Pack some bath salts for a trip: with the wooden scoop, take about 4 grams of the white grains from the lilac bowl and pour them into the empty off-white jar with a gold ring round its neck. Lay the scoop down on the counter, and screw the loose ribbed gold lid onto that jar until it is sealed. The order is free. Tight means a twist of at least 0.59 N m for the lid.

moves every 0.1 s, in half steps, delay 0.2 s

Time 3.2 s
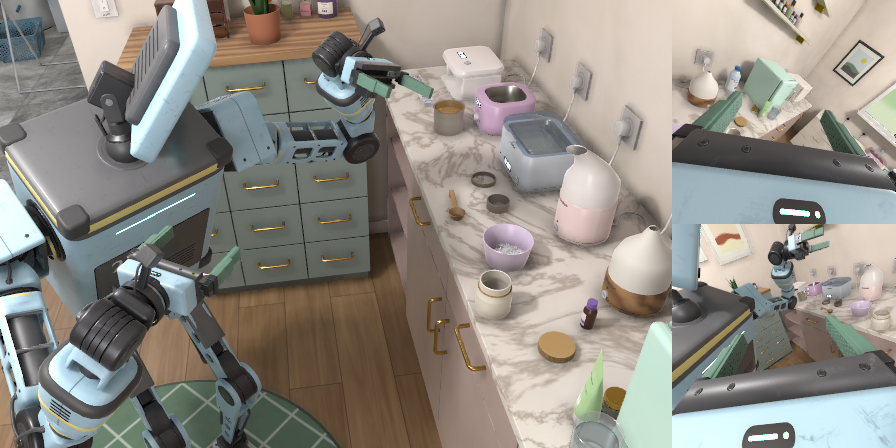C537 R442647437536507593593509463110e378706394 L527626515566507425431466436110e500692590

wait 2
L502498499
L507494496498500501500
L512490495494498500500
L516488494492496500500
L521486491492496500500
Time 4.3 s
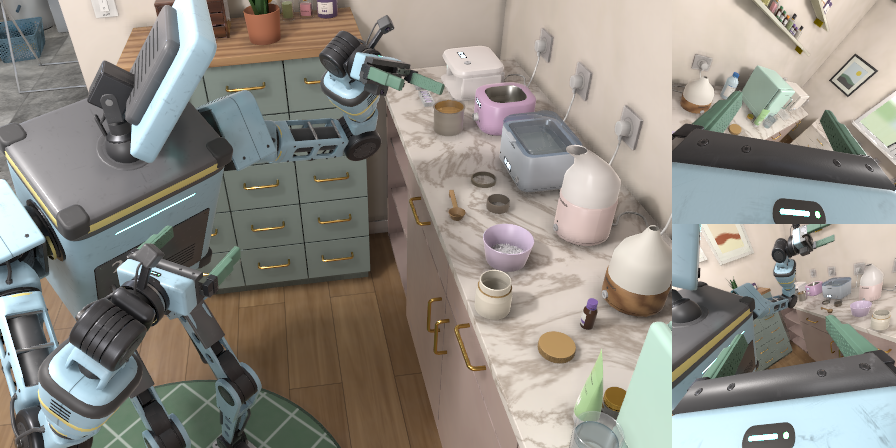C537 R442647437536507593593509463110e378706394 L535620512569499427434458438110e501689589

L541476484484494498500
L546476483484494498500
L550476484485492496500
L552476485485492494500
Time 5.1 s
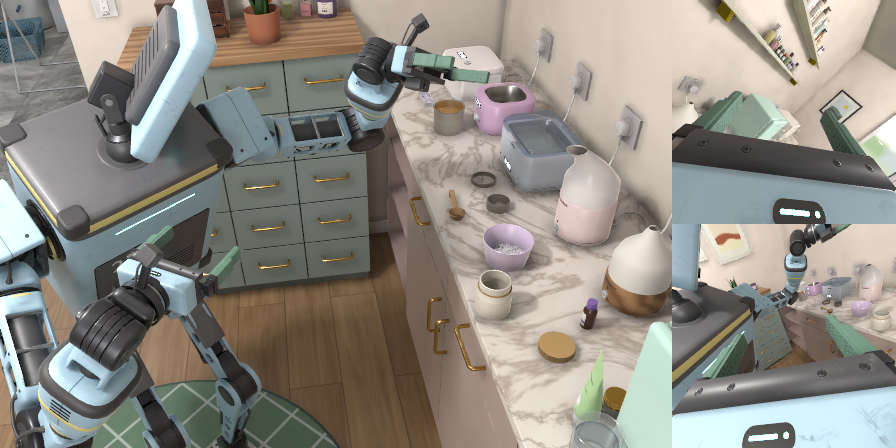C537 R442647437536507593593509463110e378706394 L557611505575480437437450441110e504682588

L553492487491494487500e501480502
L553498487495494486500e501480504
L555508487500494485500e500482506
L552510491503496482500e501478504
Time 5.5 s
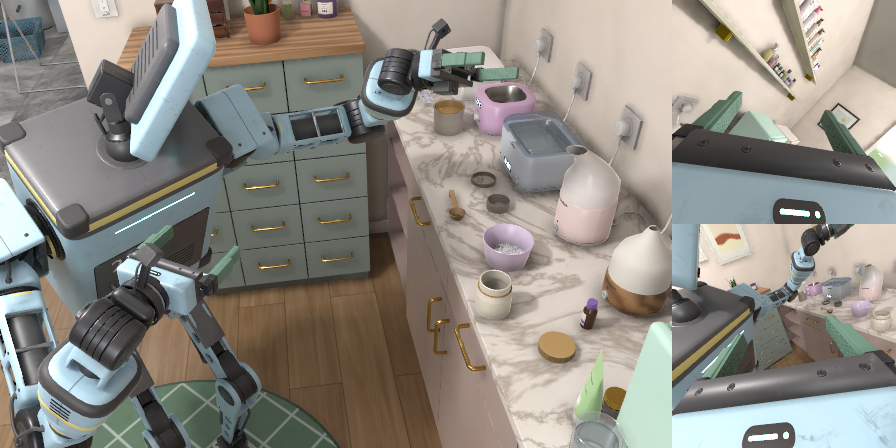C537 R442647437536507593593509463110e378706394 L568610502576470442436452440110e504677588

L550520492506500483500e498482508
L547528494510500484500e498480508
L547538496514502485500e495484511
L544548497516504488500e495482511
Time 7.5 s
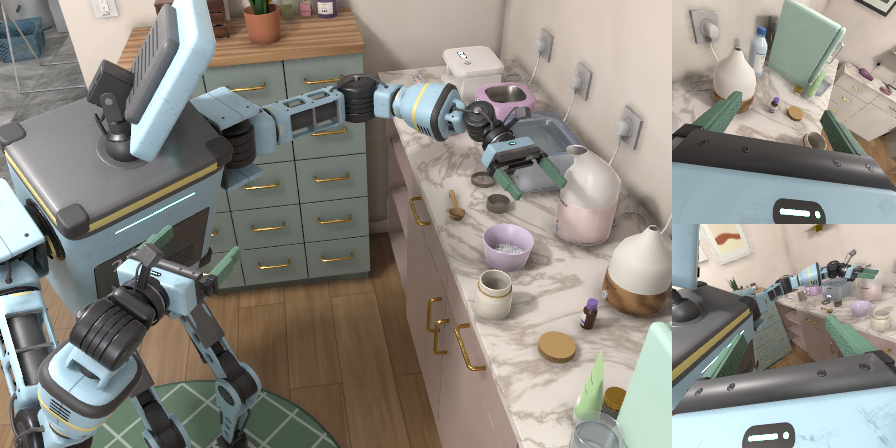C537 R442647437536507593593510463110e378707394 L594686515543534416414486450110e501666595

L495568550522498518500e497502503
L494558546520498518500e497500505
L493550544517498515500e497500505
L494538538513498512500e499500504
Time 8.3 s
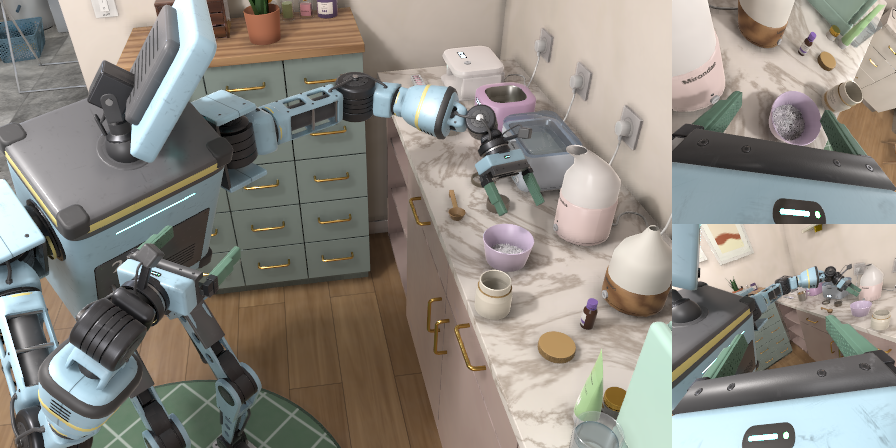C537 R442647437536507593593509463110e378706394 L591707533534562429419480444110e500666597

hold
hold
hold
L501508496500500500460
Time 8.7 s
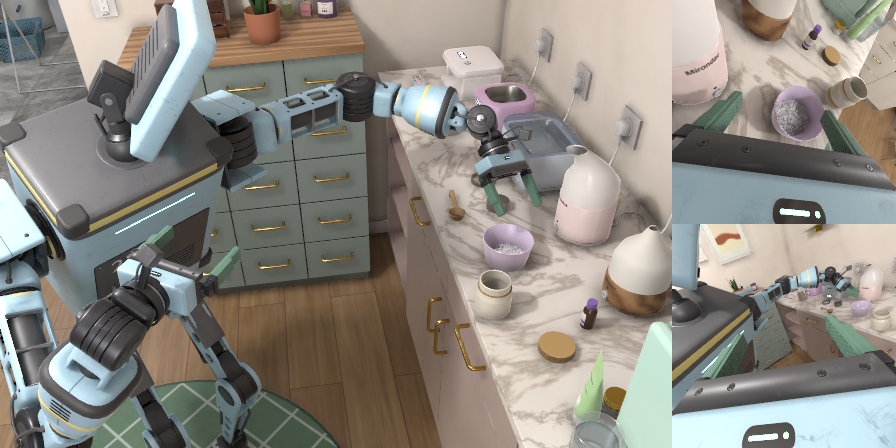C537 R442647437536507593593509463110e378706394 L591708534533563430420480444110e500666596

L504518491500500500460
L508534484500500500460
L510548476500500500460
L511554472500500500460
L511550474499500498467
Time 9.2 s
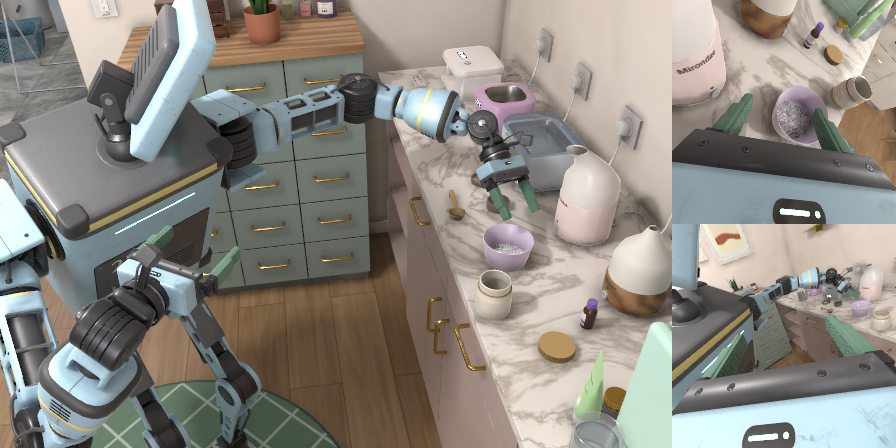C537 R442647437536507593593509463110e378706394 L592714531533563430420480444068e503667593

L508542477
L506534483500500500500
L505522489
L504512493
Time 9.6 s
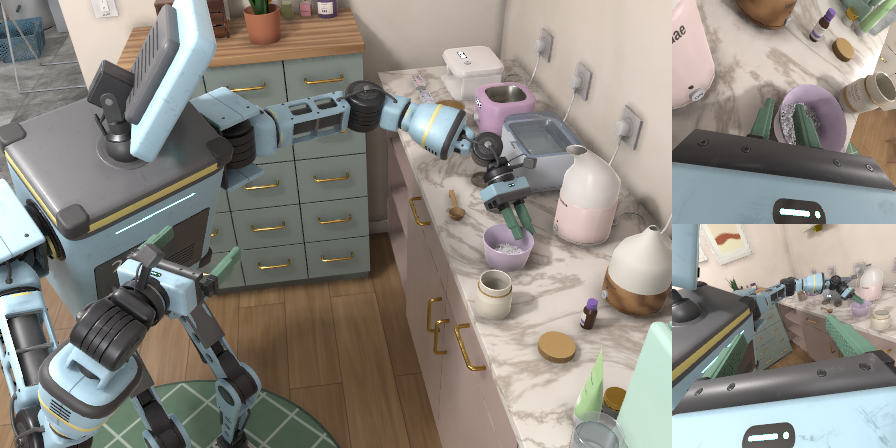C537 R442647437536507593593509463110e378706394 L594724526534563430419481444028e506670587

L502506499
hold
hold
hold
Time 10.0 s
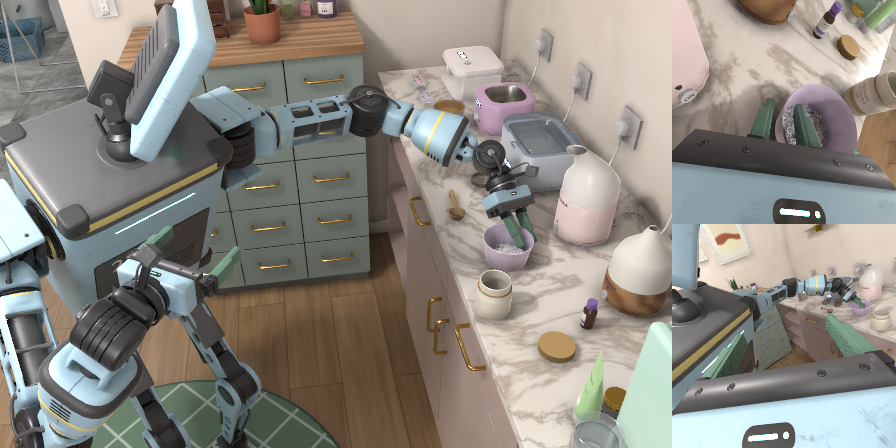C537 R442647437536507593593509463110e378706394 L595726525534563430419481444028e506671586

L500500500500500500493
hold
L500500500500500500493
hold
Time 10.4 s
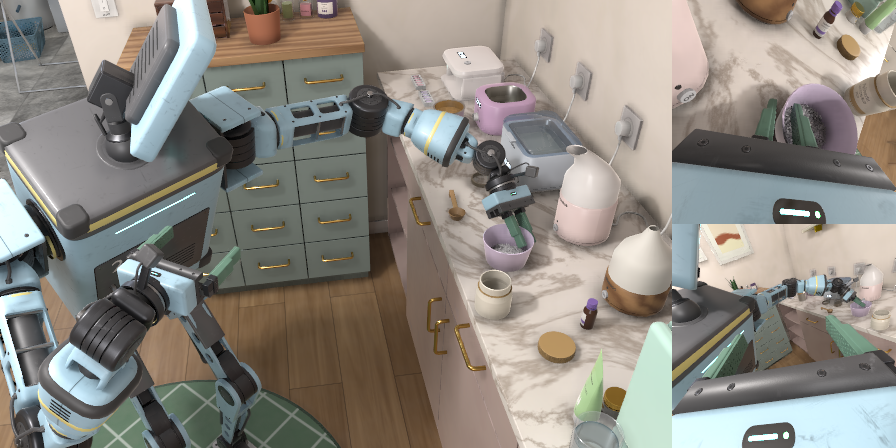C537 R442647437536507593593509463110e378706394 L595726525534563430419481444021e506671586

L500500500500500500495
hold
L498500499500500500496
hold
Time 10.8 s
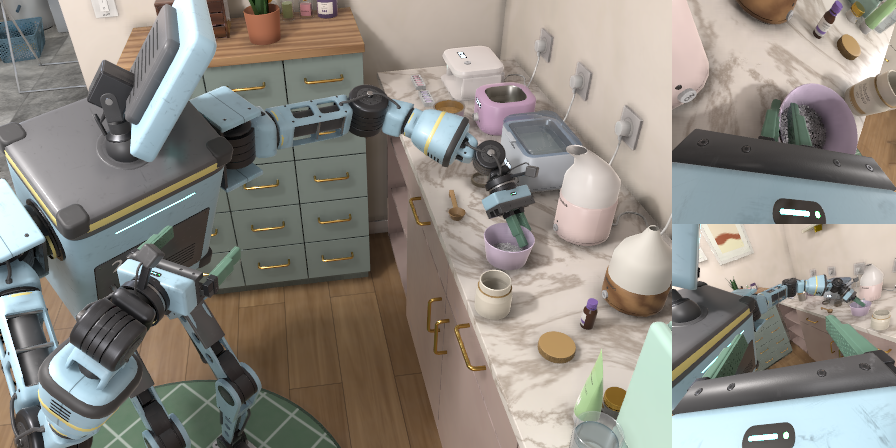C537 R442647437536507593593509463110e378706394 L595726525534563430419481444012e506671586

L500500500499500502496
hold
hold
hold
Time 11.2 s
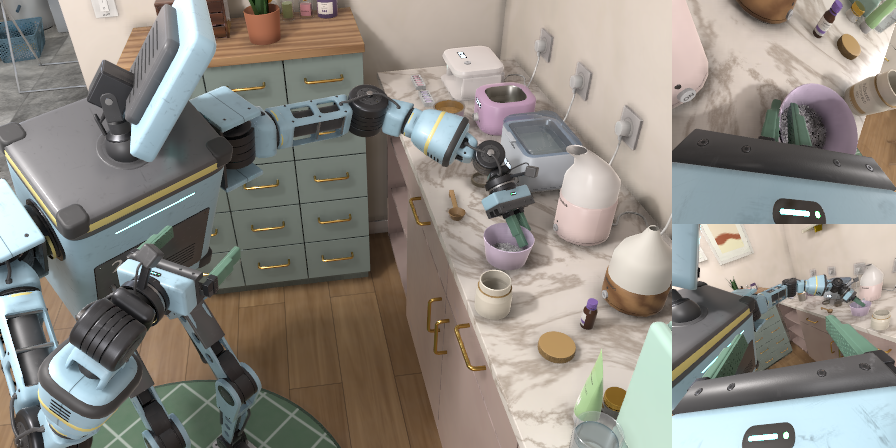C537 R442647437536507593593509463110e378706394 L595726525533563430419481444011e506671586

L500498500
L498494499
L496484499
L492472498
L492472500
L494478500
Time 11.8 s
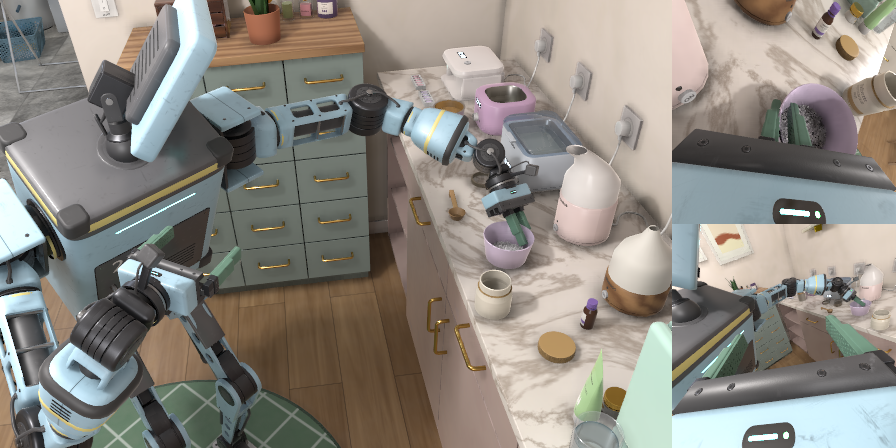C537 R442647437536507593593509463110e378706394 L594724524533563430419481444011e506670588

L498488499
hold
L500496500
hold
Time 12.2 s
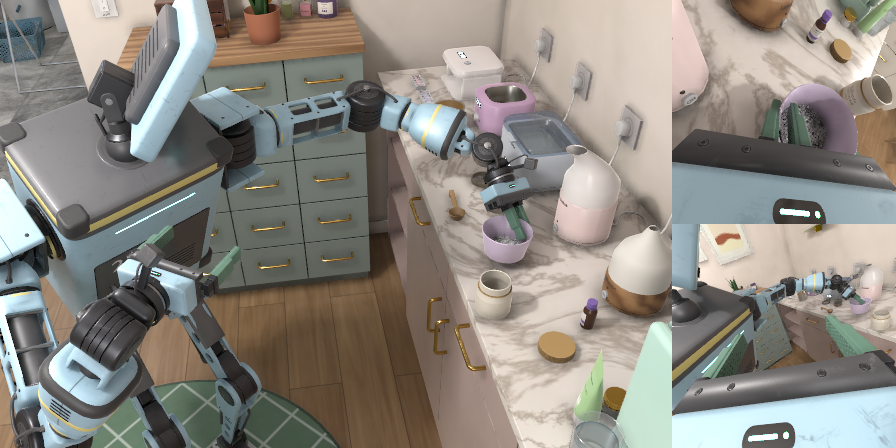C537 R442647437536507593593509463110e378706394 L594721525533563430419481444011e505669589

hold
hold
R508512502500504500500 L496498499
R517528505498508499500 L488498497
R533552509498514499500 L468498488500504500500
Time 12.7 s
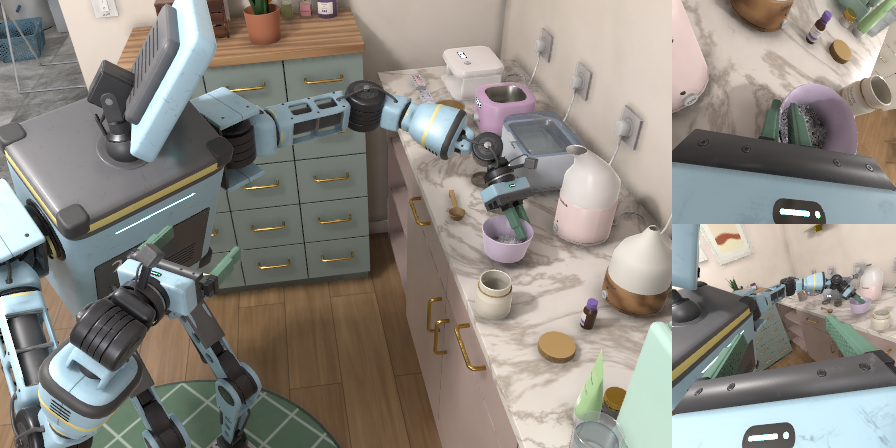C537 R443648437537507593592509462110e378707394 L593721524533563430419481444011e505669589

R547572510498522499500 L448498478501508498500
R555586512496526499500 L433496470501508498500
R557590513496526499500 L424496466500510500500
R557590513496526499500 L421496461500512500500
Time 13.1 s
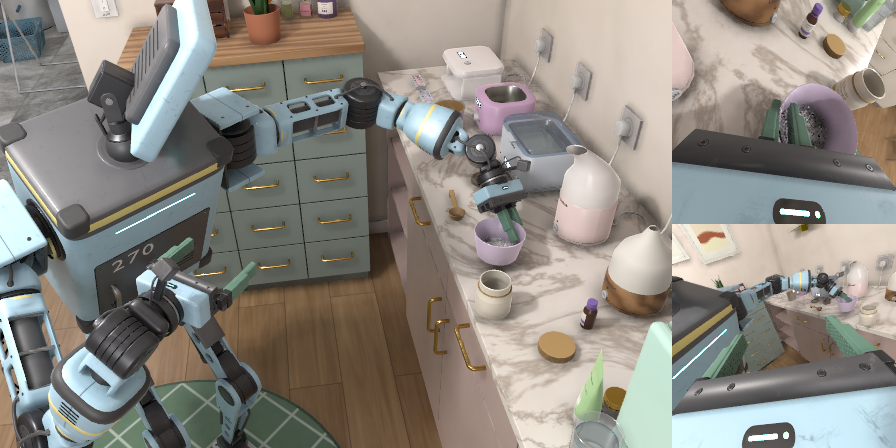C537 R450660439548508587587509451110e374716399 L586721521532563429417482446011e501668595

R557590511496526499500 L422498457500512500500
R557588511496526499500e485548542 L426500450500510500500
R557590511496528501500e486546544 L432502443500510500500
R557590511496528501500 L436504438500512500500
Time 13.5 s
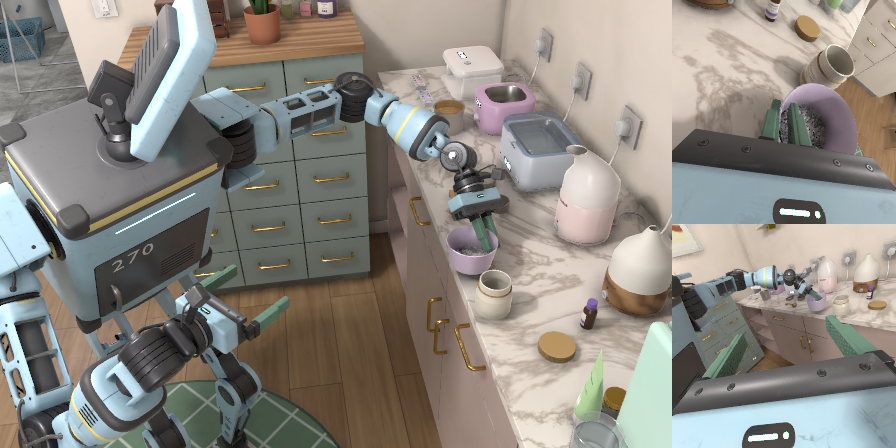C537 R464682442566510575575506434110e370726407 L568721510527563427413483454011e498668600

R555588510496526499500 L437504434500512500500
R555590510496526499500 L439506432499510502500
R555590510498528499500 L442506431499510502500e519496476
R555590510498528499500 L443510432499510502500e525494467
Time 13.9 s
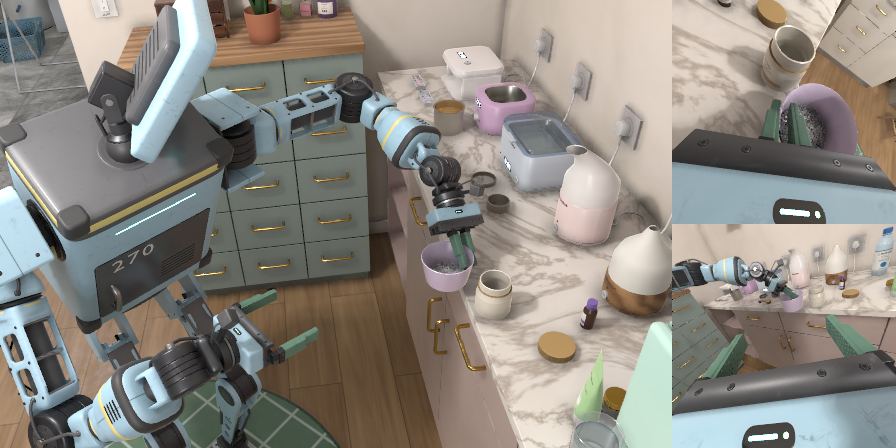C537 R475699444578512562562504422110e367734417 L556722498522563426410484460011e499668597

R555590510496526501500 L446512428499508502500e527494461
R553590510496526501500 L448516429499508502500
R550578507496524499500 L451514427500508500500
R535560507498518499500 L451518427500506500500
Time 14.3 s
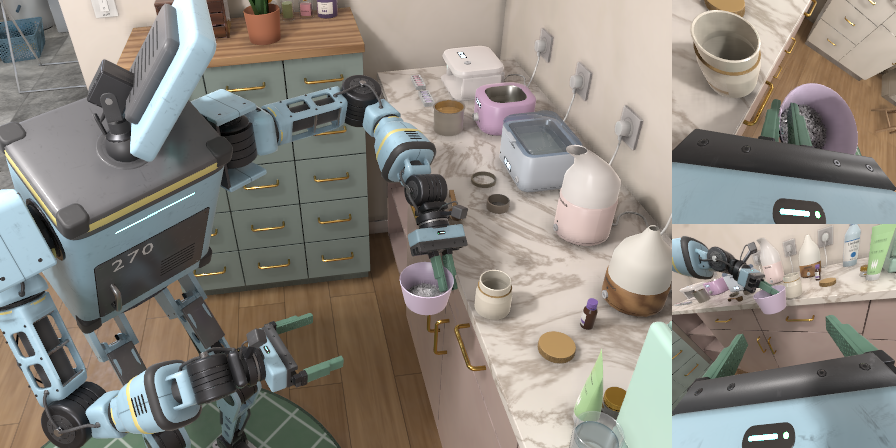C537 R489721447589513543543501410110e367740429 L543725480516563424407483467011e505667589

R520536503498512499500 L453518428499506502500
R510516501 L452518430499508502500
L456516431499506502500e523506436
R500500500 L460516438499506502500e519504443
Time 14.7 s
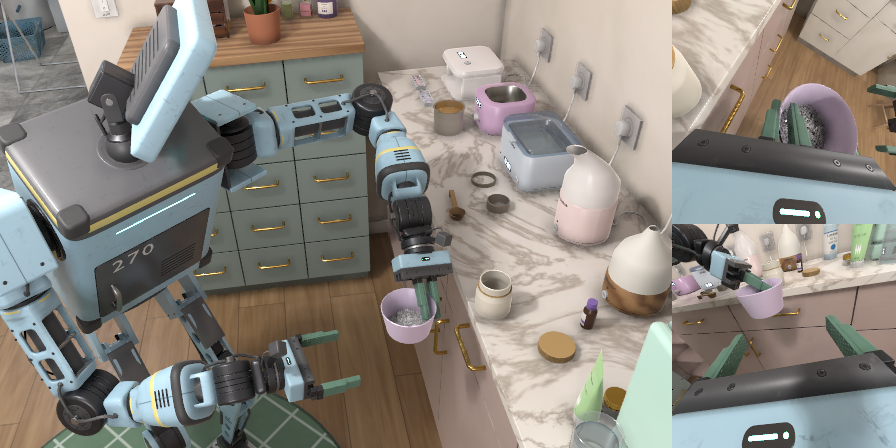C537 R494730448593513534534500406110e369742436 L533729465512564424406484472011e511668577

L466512450e513508450
L477506469499502502500
L489500487
L497502497500502500500
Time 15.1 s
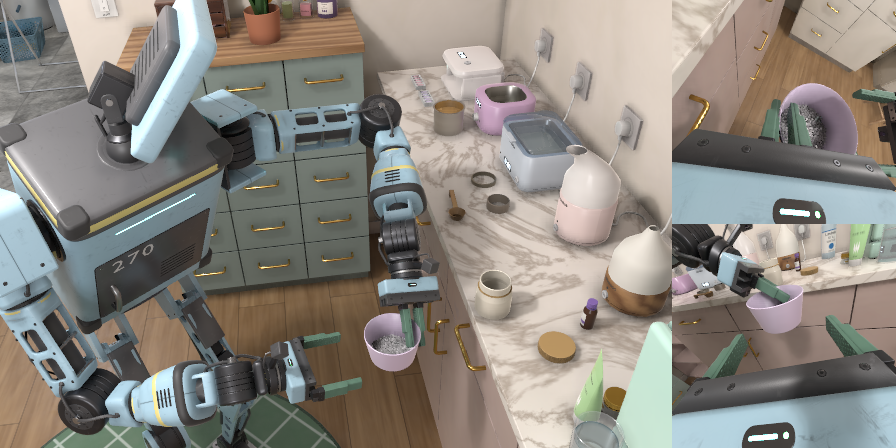C537 R494730448593513534534500406110e369742436 L526732454510564423405483474011e514670567

hold
R500500500
hold
hold
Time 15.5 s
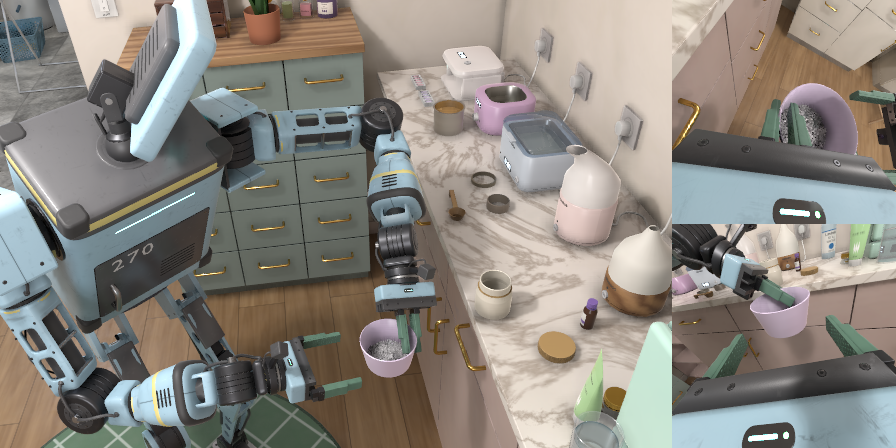C537 R494730448593514534535500406110e368742436 L526732453509564423404484475011e514670566

hold
R507502504
R516506508
R531512514
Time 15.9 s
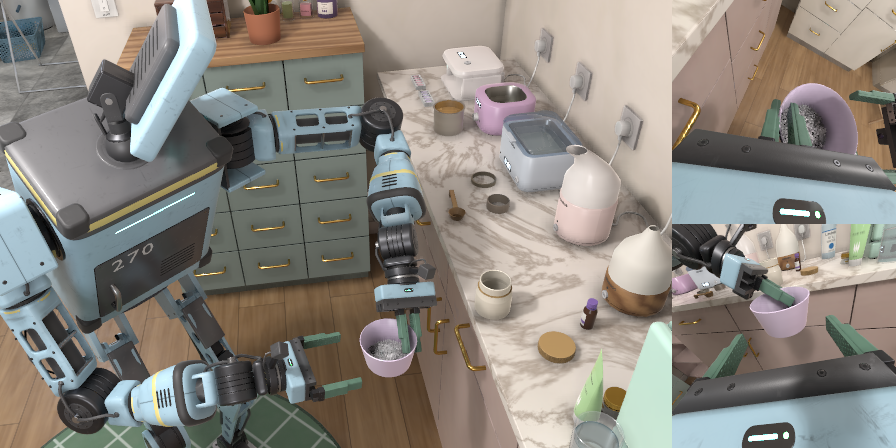C537 R494730448593514534535500406110e369742436 L526732453509564423404484475011e514670566

R542518519
R546518520
R544516520 L498498499
R537510516
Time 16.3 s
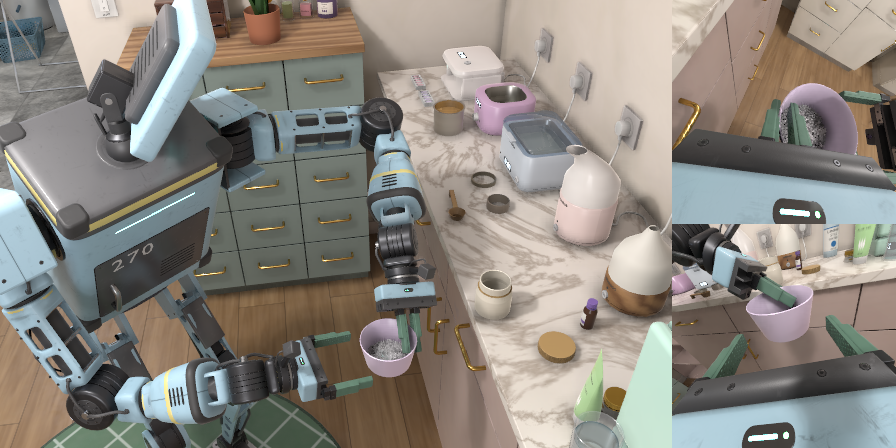C537 R502733451593513534535500406110e376740438 L526732453509564423404484475011e514670566

R532504512
R529500509499502502500
R527498509
R525500508
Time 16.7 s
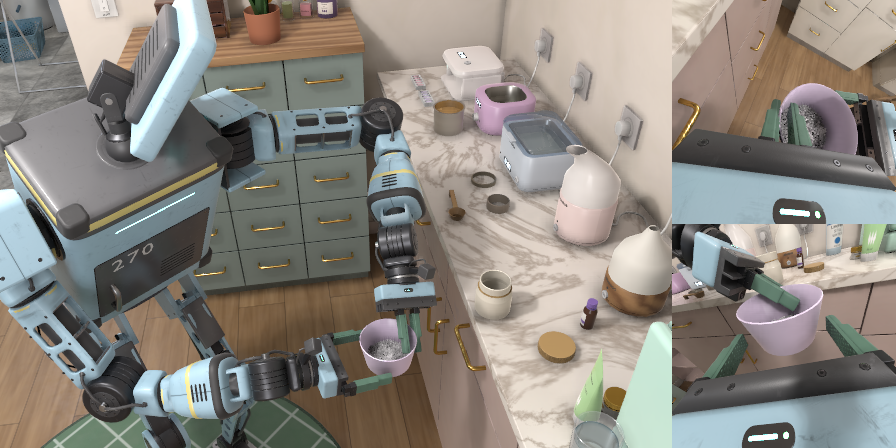C537 R510735455593514534535500406110e383737440 L526732453509564423404484475011e514670566

R525500508500500500494
R519500507
R511500505500500500494
R504500501500500500494
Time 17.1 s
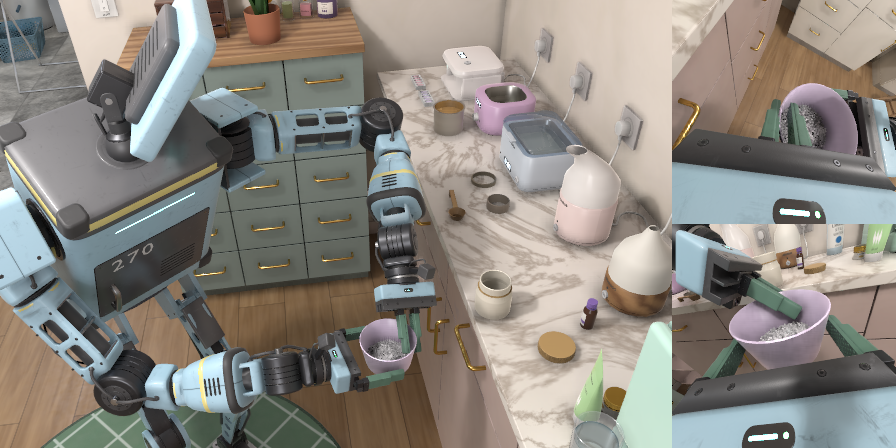C537 R515735457593514534534500406104e387734441 L526732453509564423404484475011e514670566

hold
R499500502500500500494
hold
R500500500500500500494
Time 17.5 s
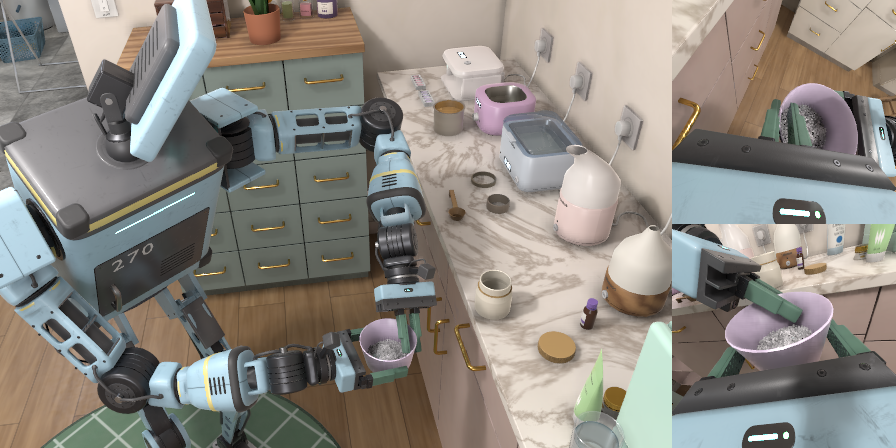C537 R516735457593514534534500406100e388734441 L526732453509564423405484475011e514670566

hold
hold
L500500500500500500524
hold
hold
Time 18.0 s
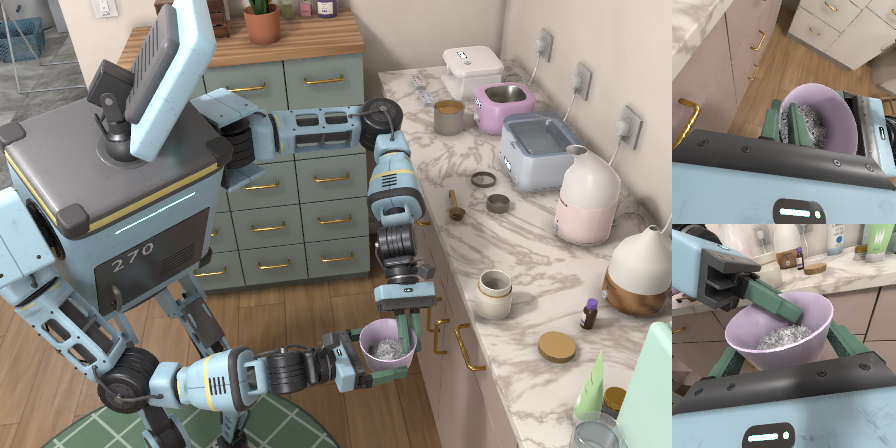C537 R516735457593514534534500406100e388734441 L526732453509564423404484475026e514670566

hold
hold
L500500500
L499496502
L499488504
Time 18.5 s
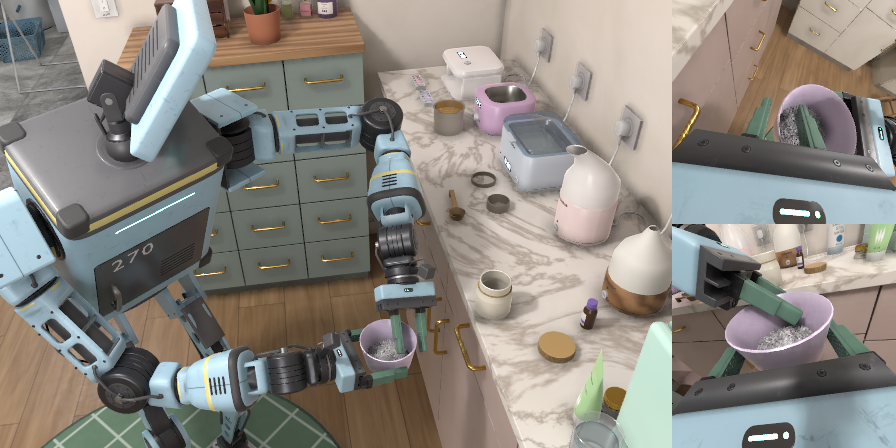C537 R516735457593514534534500406100e388734441 L526732453509564423404484475035e514670566

L502476509
L503460511
L505452520
L508452531
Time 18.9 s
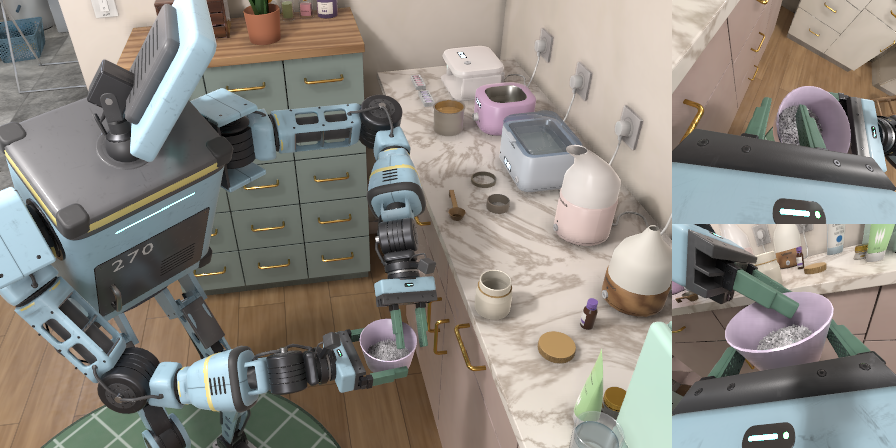C537 R516735457593514534534500406100e388734441 L526727454509564423404484475035e513668569

L512458549501502498500
L518466567501504498500
L522472582501504498504
L525476593499506496500
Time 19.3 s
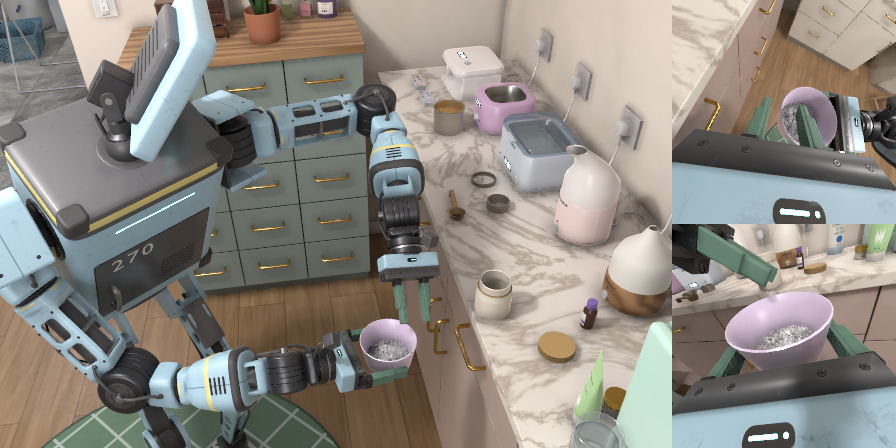C537 R516735457593514534534500406100e388734441 L529718465509564423404485476035e510665580

L526478598499506496500
L524480599501506496500
L524480597501506496500
L526480598501506496500
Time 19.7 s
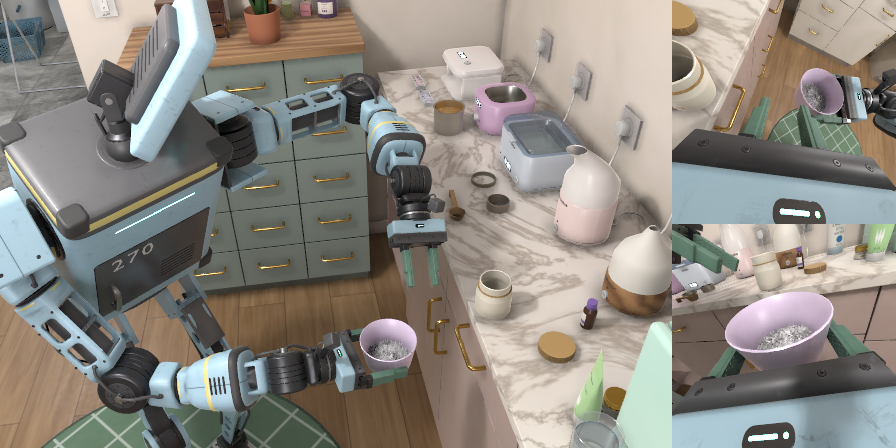C537 R516735457593514534534500406100e388734441 L534713485508563423403487480039e500666597

L528480600501506496500e447512554
L528478600501506496500e449516547
L526480600501506496500e453518537
L526482598501506496500
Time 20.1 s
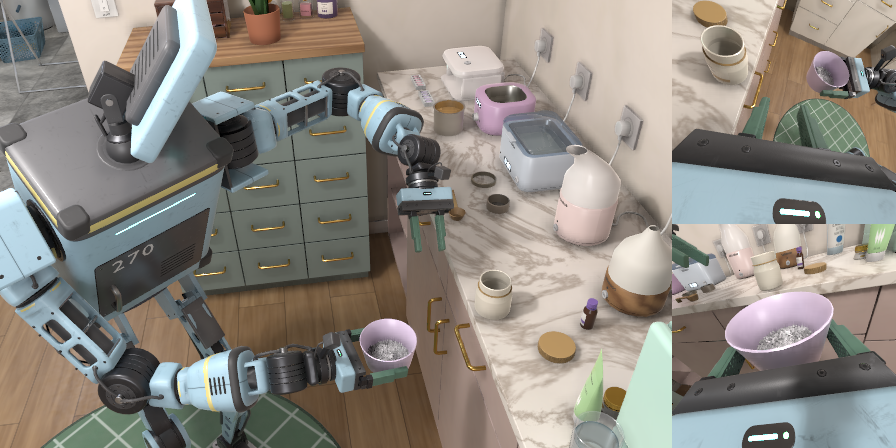C537 R516735457593514534534500406100e388735441 L539709507506564423402490484039e489668609

L526494598501506496500
L528504598501506496500
L528510600501506496500
L526518600501506496500e478514513
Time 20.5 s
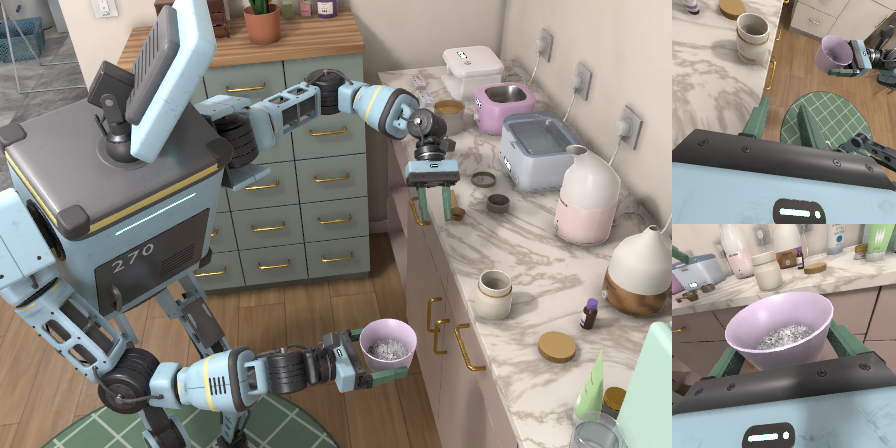C537 R516735457593514534534500406100e388734441 L545707529504564423401493488039e480671616

L526522600501506496500e483512510
L528520598501504496500e488512505
L528520598501504496500
L528522600501506496500
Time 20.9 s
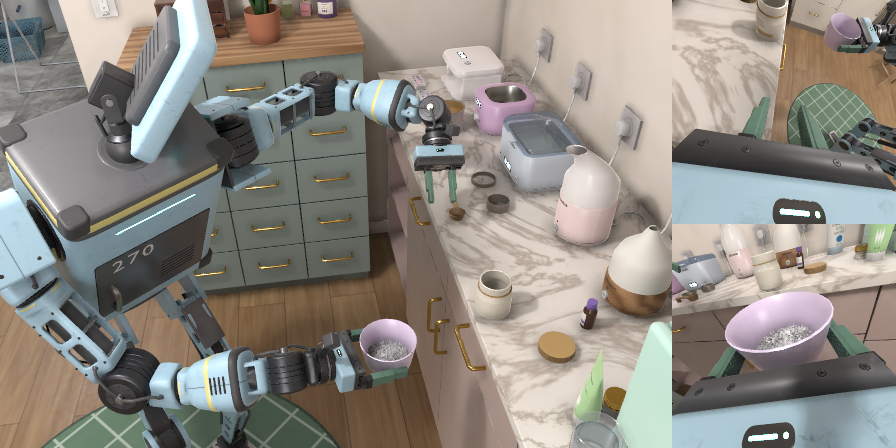C537 R516735457593514534534500406100e388734441 L550711551503564423400495492039e476673618

L526524600501506496500
L526522598501506496500
L526522598501506496500
L527520594501504496500
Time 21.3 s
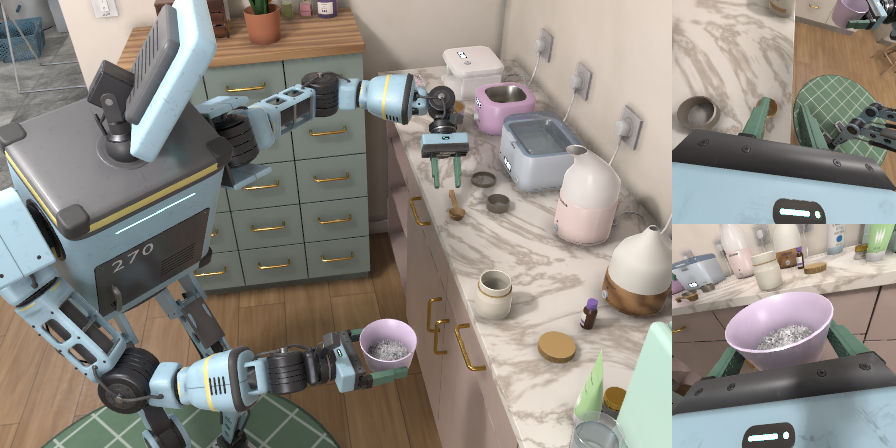C537 R516735457593514534534500406100e388734441 L556716575501564423400499497039e479673617

L521518578501504498500
L514512551
L509506527502502499500
L505502512
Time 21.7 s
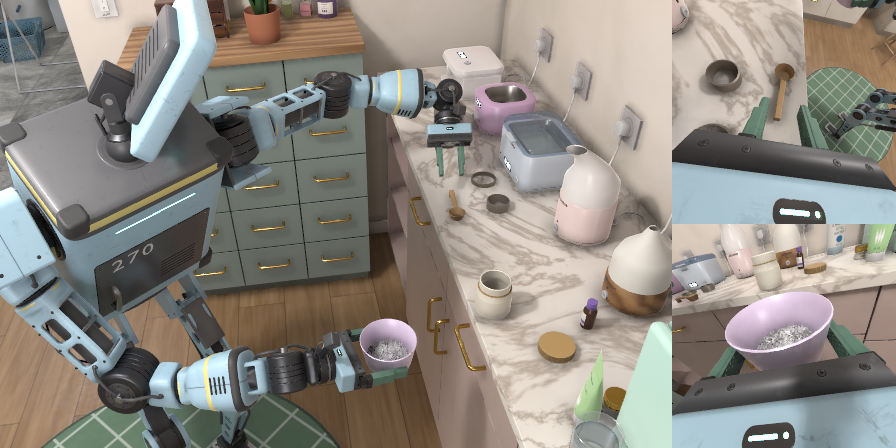C537 R516735457593514534534500406100e388734441 L560719589500563423400500500039e487671611

L501502504
hold
L500500500
hold
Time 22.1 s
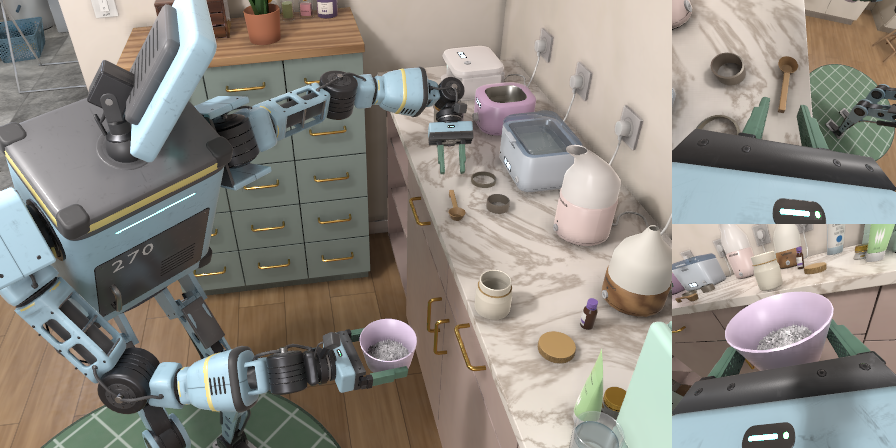C537 R516735457593514534534500406100e388734441 L560720590500564423400500500039e488671609

hold
L499506496e493510502
L499514489500498500500
L497524481
L497534472500496500500
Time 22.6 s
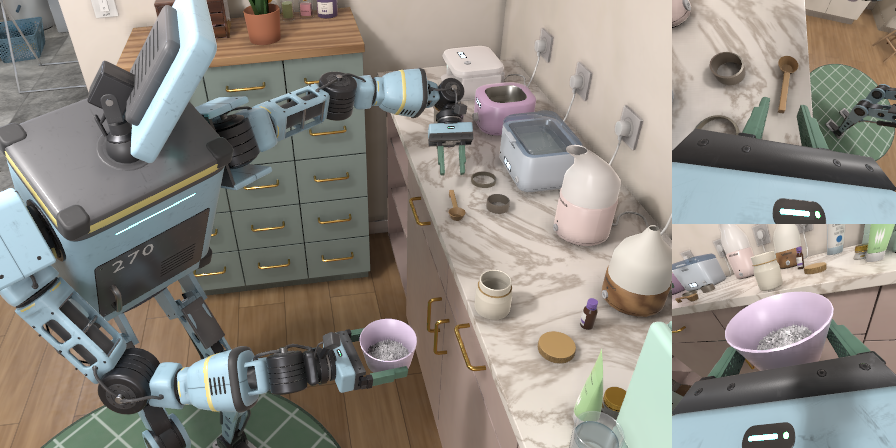C537 R516735457593514534534500406100e388735441 L560721589500564423400500500039e487672610

L497538470
L497536472500498500500
L498528477500498500500
L498522483
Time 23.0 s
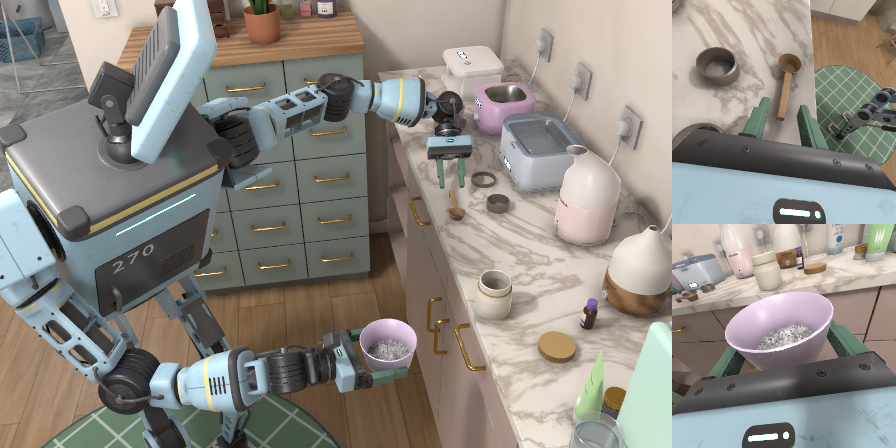C537 R516735457593514534534500406100e388735441 L560729583502564423400500498039e486673611

L501514490
L502508494
hold
hold
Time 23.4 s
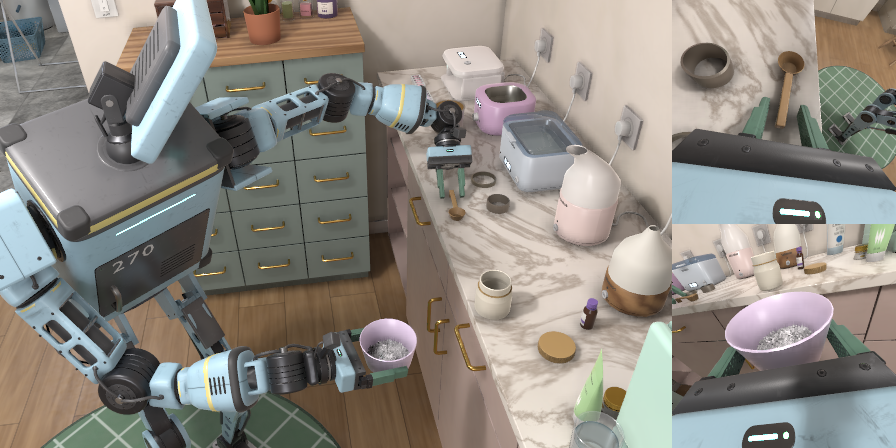C537 R516735457593514534534500406100e388735441 L560732581502564424400500497039e486673611

hold
L501502498500500500493
hold
L501492498500500500493
L500478500500500500493
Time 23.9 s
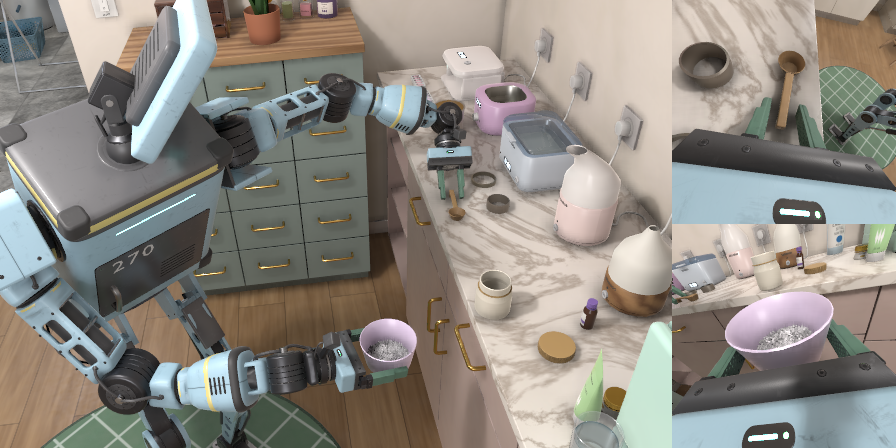C537 R516735457593514534534500406100e388735441 L560733580502564423400500497032e486673611

L497458495502500501493
L493442486504498501493
L486442467508498502493
L478450449514496502493
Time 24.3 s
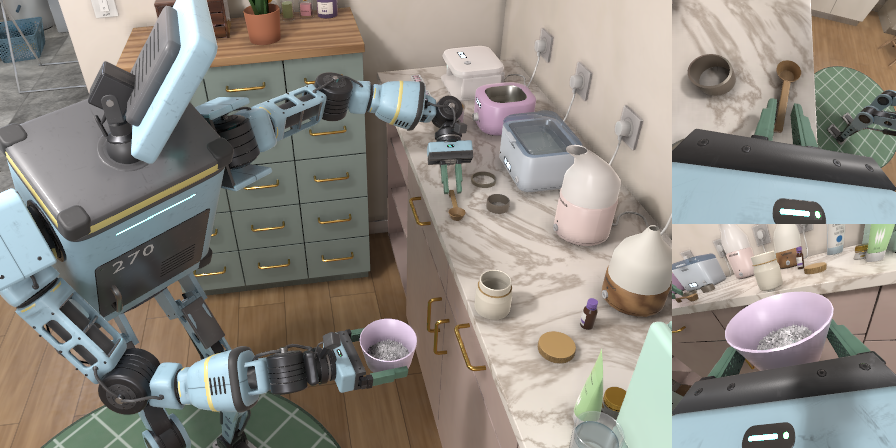C537 R516735457593514534534500406100e388735441 L559724579502565424400500497018e483673613

L470458432518496503494e470496521
L465464421522494504500e478496515
L464468416522494504497e492490508
L463470414523494506500e504486499
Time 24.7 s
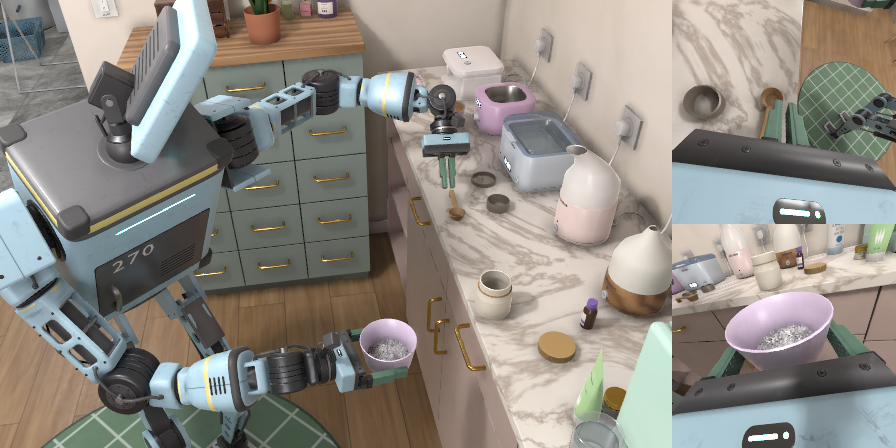C537 R516735457593514534534500406100e388734441 L553714563504576436400499492000e477671618

L463472414523494506500e519490490
L463470414523494506500
L462472416521494506500
L461474413522494504500
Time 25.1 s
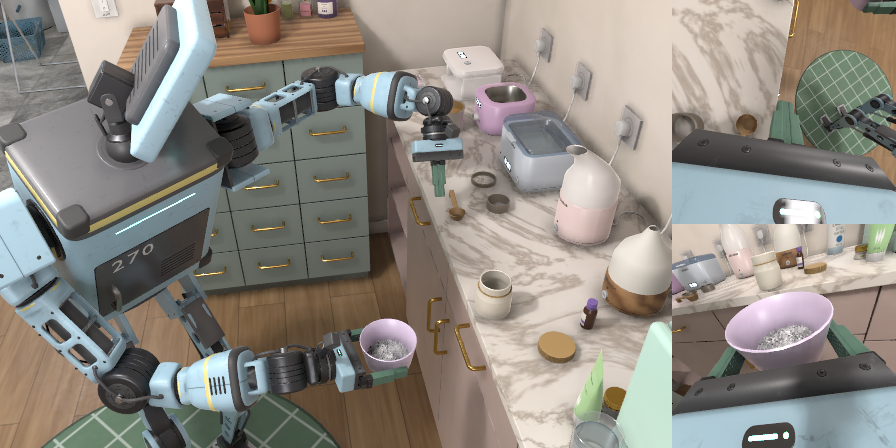C537 R516735457593514534534500406100e388734441 L546708547503586448401497488000e480669616

L461480413524494504500
L461486413523492506500
L461492411523492506500
L461496411524494504500
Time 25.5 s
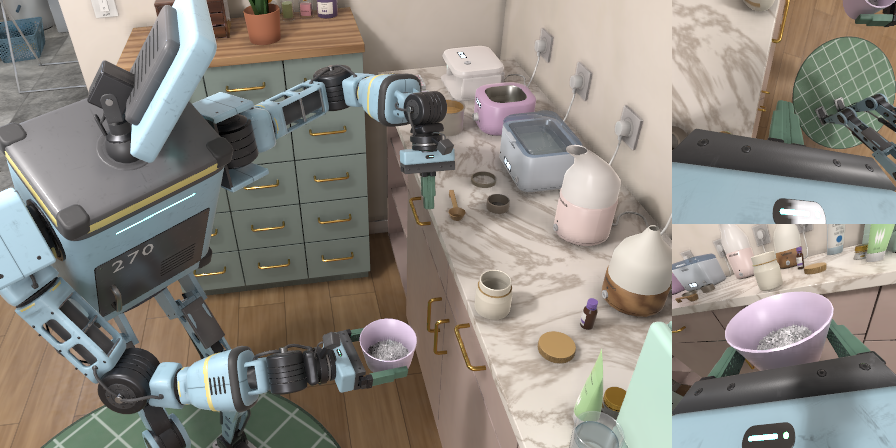C537 R516735457593514534534500406100e388734441 L538704528503593464402496482000e491665607

L459498411524494504500
L459498411523494506500
L461496411524494504500e559478400
L461496411524494504500
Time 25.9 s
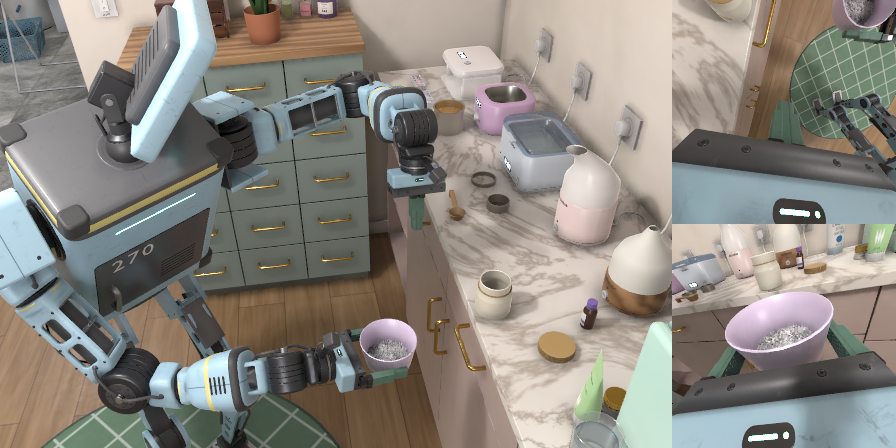C537 R516735457593514534534500406100e388734441 L530703508500598481403496477000e505663589

L459496411522492504500
L457498410521492506500
L461496411524494504500
L461496411524494504500
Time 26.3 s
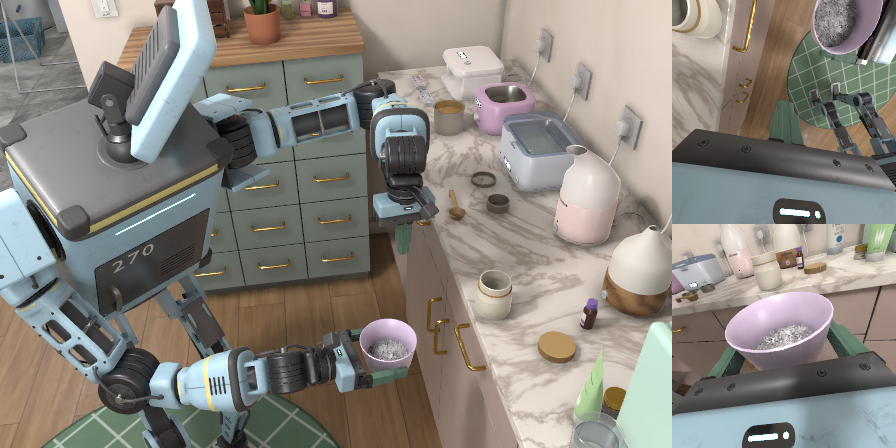C537 R516735457593514534534500406100e388734441 L520702486497600501404497471000e514658565

L461496413522494504500
L463496420520494503500e492482380
L472496439516496502500e488482412
L483498462510498503500e489482447
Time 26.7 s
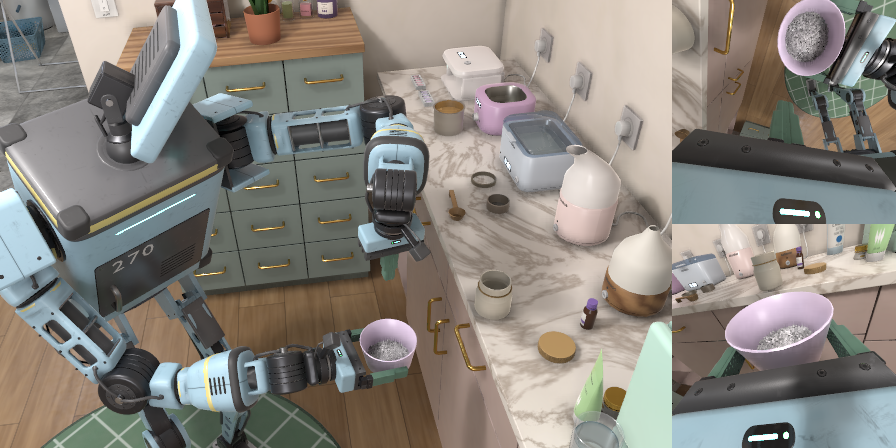C537 R516735457593514534534500406100e388734441 L512701468494598517406500466000e515655537

R499500502 L493500486e493482478
L497498495e497486495
hold
hold
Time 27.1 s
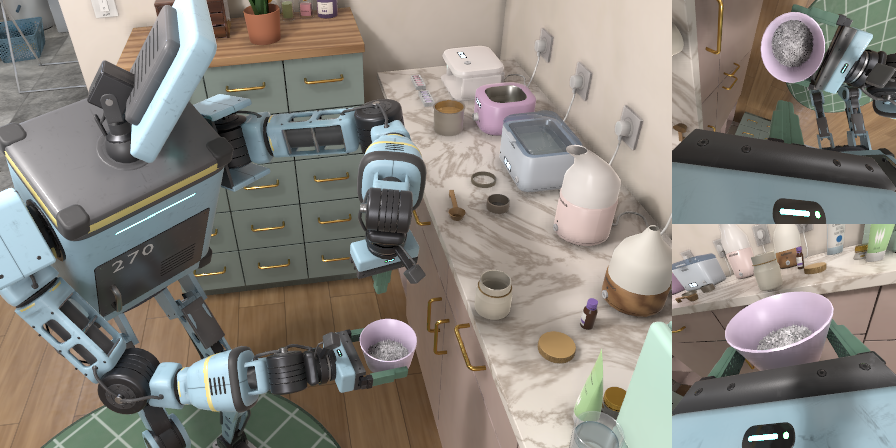C537 R516735457593514534534500406100e388734441 L511701465493598520406500466000e513652530

hold
hold
L507502514498500499540
L512502532492502498500
L524504560486504498500
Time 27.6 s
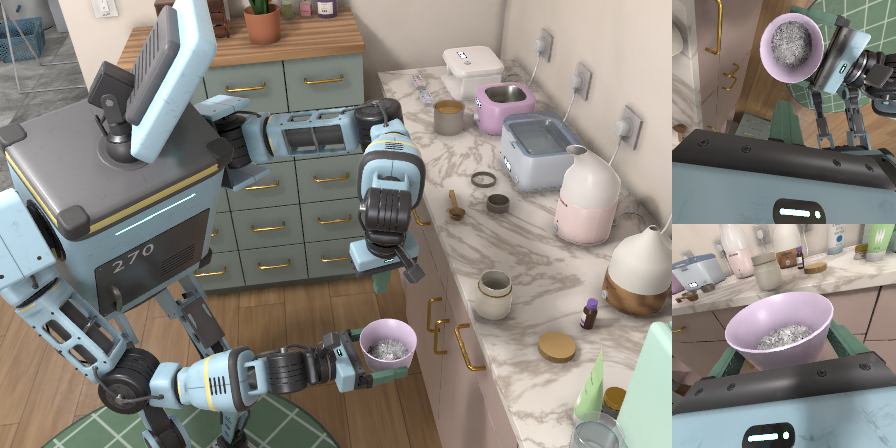C537 R516735457593514534534500406100e388734441 L511701466493598519406500466006e513652532

L534504585480506497500
L541504597476506496500
L540504601474506495500
L540504601476506496500e476520640
